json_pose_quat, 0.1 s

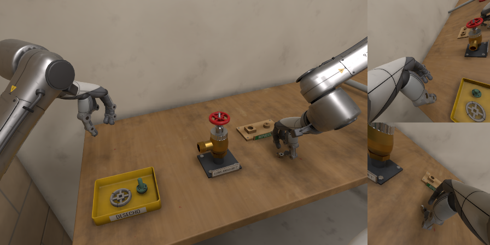R 490 -155 25, 0 -1 -100, 100 -1 0, 11, tips 17 32 122, 18 70 123, 7 47 79, -11 43 71. L 594 352 192, 0 0 -100, -78 63 0, 39, tips 14 -23 134, 25 -78 135, 7 -79 135, -11 -44 71. Base. Camera 57 262 510, 81 -20 -55, -29 -96 -7
{"right": {"position": [0.490, -0.155, 0.025], "rotation": [0.003, 0.712, 0.702, -0.001], "gripper": 0.011, "thumb": [0.017, 0.032, 0.122], "index": [0.018, 0.070, 0.123], "middle": [0.007, 0.047, 0.079], "ring": [-0.011, 0.043, 0.071]}, "left": {"position": [0.594, 0.352, 0.192], "rotation": [0.001, 0.432, -0.902, 0.001], "gripper": 0.039, "thumb": [0.014, -0.023, 0.134], "index": [0.025, -0.078, 0.135], "middle": [0.007, -0.079, 0.135], "ring": [-0.011, -0.044, 0.071]}, "base": [0.000, 0.000, 0.000]}

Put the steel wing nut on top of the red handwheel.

{"right": {"position": [0.490, -0.155, 0.012], "rotation": [0.004, 0.712, 0.702, 0.000], "thumb": [0.017, 0.031, 0.122], "index": [0.018, 0.071, 0.123], "middle": [0.007, 0.047, 0.080], "ring": [-0.011, 0.043, 0.072]}, "left": {"position": [0.594, 0.351, 0.192], "index": [0.025, -0.079, 0.135]}}
